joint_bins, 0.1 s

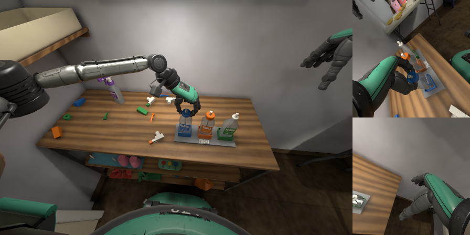R joints 72 79 -40 117 71 -89 42, 477 -351 356, 0 0 -100, 98 -18 0, 96, tips 15 -12 123, 21 106 124, 4 106 125, -13 107 122, -28 104 102. L joints 91 39 -91 100 106 -55 -37, 451 6 175, 0 1 -100, 2 100 1, 28, tips 15 -25 124, 24 -68 125, 7 -68 125, -10 -43 56, -22 -42 51. Torso joints 258. Base. Camera 126 9 545, 62 8 -78, 11 -99 -1

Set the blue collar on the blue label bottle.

128 128 128 128 128 128 128 255 128 128 128 128 128 128 128 128 128 128 128 128 128 128 128 129 115 128 108 142 103 86 35 128 128 128 128 128 128 128 128 128 128 128 128 128 128 128 128 128 128 128
